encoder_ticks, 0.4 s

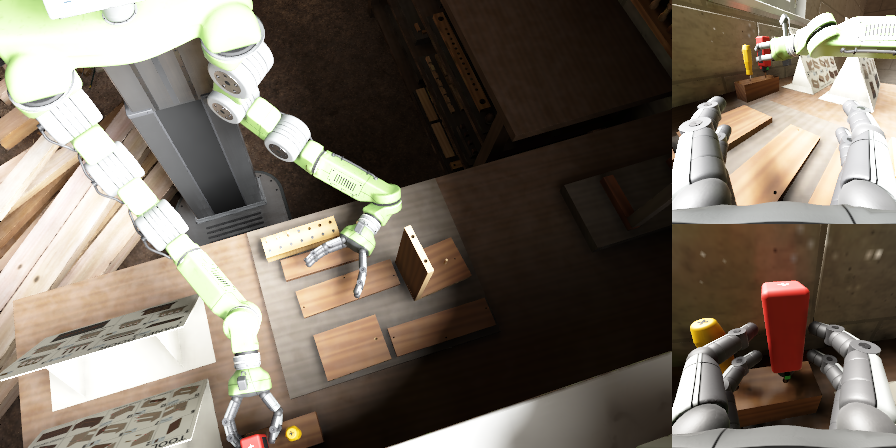R joints -25 34 23 34 -60 -41 174, 837 0 984, 97 -15 -17, -15 -99 0, 56, tips 19 -36 147, 18 35 146, -18 36 146, -18 -36 146. L joints 44 -20 70 33 126 -116 30, 523 273 930, 63 -78 -4, -78 -63 -2, 126, tips 18 74 147, 18 -73 147, -18 -74 147, -18 74 146. Torso joints 670. Base. Camera 901 188 2208, -37 10 -92, 30 95 -2
1768,2436,2312,2439,1364,1584,4024,56,19,-36,147,18,35,146,-18,36,146,-18,-36,146,2544,1819,2839,2426,3480,729,2385,126,18,74,147,18,-73,147,-18,-74,147,-18,74,146,670,0,0,2048

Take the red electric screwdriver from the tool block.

1774,2476,2253,2455,1365,1593,4019,56,19,-36,147,18,36,147,-18,36,146,-18,-36,146,2544,1819,2839,2425,3481,728,2385,126,18,74,147,18,-73,147,-18,-73,147,-18,74,146,670,0,0,2048
